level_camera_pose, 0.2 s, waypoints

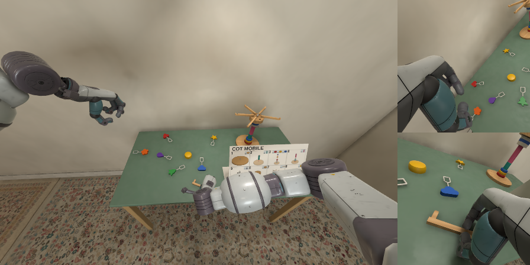R 40 789 349, -10 98 15, 49 -8 87, 0, tips 24 43 132, 27 70 135, 9 54 86. L -354 343 443, -1 100 1, -35 0 -94, 8, tips 24 -38 133, 26 -78 135, 9 -54 92. Base. Head -2 43. Camera 788, 0 69 73, 100 0 0
R510697337490598515549492587000t500500500i500500500m500500500 L412586361499600501465500406008t500500500i500500500m500500500 B500500500 E500500

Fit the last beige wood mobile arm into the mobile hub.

R510691338490598515549492587000t501509496i502490495m500500496 L412586361499600501465500406007
